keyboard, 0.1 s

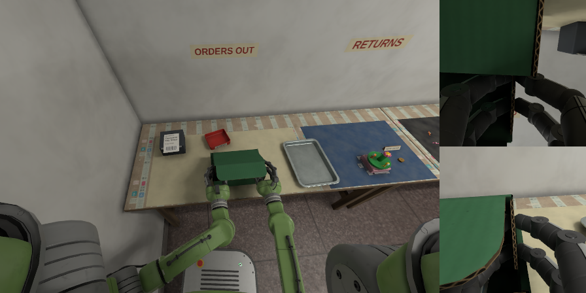R 185 663 379, -8 14 99, 100 3 8, 0, tips 18 -6 147, 18 8 146, -18 9 147, -18 -5 146. L -21 665 357, -12 14 98, -99 3 -12, 0, tips 19 7 147, 18 -7 146, -18 -7 146, -18 7 146. Base. Camera 1570, 0 81 59, 100 0 0

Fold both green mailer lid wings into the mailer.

L> middle 0 -1 -1
